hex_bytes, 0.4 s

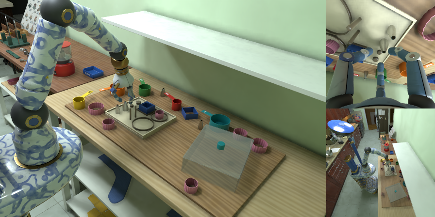R -129 633 1105, 11 98 19, -64 -8 77, 41, tips 0 -29 147, 25 14 147, -25 14 146. Base. Camera 1585, 3 52 85, 100 -6 0

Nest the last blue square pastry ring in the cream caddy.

60E66C7437F07A27DF64380070A8018D387E80272E87F804800800800
